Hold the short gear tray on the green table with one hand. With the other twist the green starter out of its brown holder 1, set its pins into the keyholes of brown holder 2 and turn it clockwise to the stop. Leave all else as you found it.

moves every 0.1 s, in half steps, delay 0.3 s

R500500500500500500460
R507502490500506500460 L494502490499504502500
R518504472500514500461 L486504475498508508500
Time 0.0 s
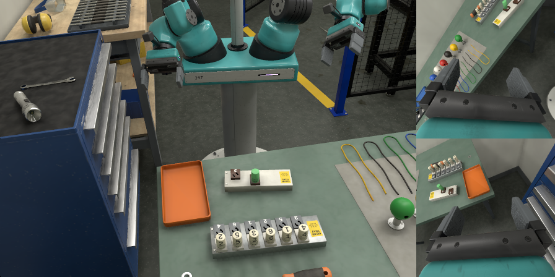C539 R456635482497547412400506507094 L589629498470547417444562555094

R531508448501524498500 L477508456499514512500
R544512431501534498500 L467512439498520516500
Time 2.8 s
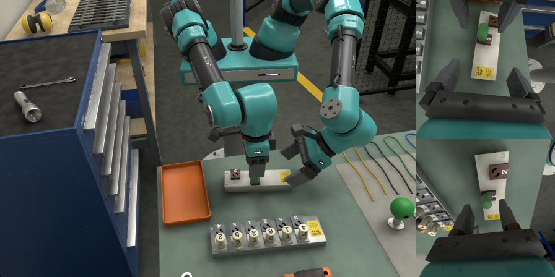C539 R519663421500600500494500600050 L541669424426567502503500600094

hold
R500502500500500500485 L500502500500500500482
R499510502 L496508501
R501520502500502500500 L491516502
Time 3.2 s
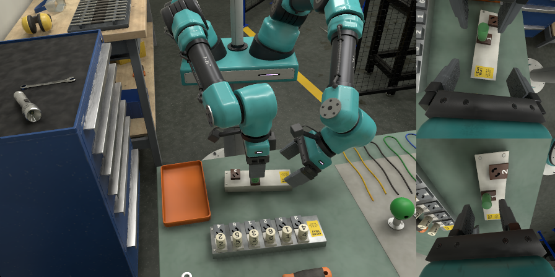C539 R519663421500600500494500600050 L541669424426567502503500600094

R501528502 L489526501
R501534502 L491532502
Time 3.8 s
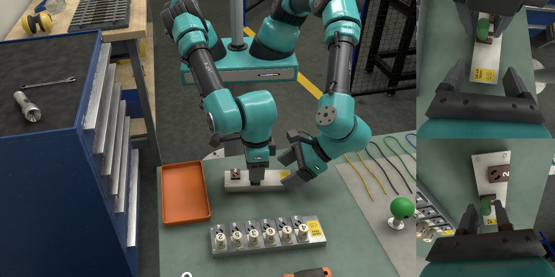C539 R520670421500600500495500600035 L539675425426567502503500600076

R500504500 L500504500
hold
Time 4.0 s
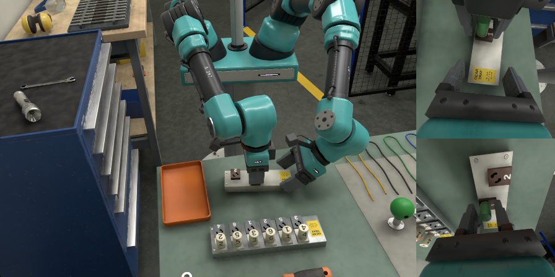C539 R520673422500600500495500600035 L539678425426567502503500600076

hold
hold
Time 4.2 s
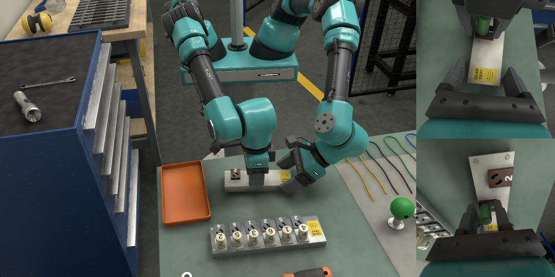C539 R520674421500600500495500600035 L539678425426567502503500600076

R502500501500500500465 L498500499500498500460
R499500502 L498500499500498500460
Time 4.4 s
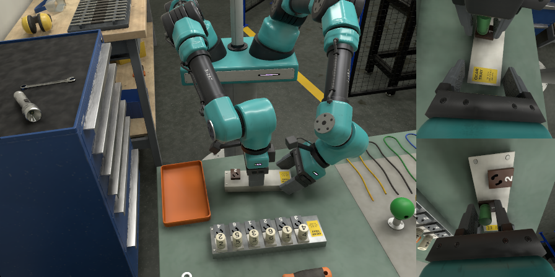C539 R520674422500600500495500600035 L539679425426567502503500600076

L500500500500500500460
R500500500 L500500500500500500460
L501500498500500500490
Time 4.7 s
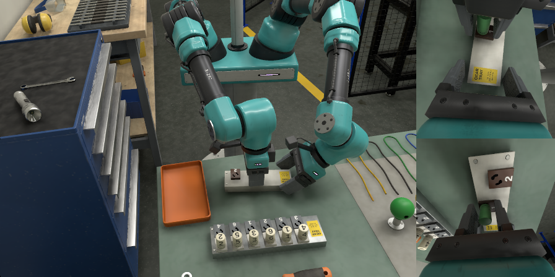C539 R520674422500600500495500600027 L539679425426567501502500600070

L501500498500500500490
L500500500500500500490
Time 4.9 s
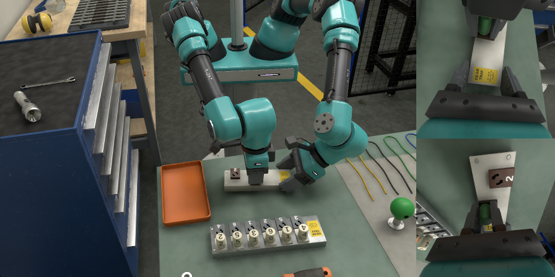C539 R519674422500600500495500600020 L539679425426567502502500600060

R499500502500498500500
hold
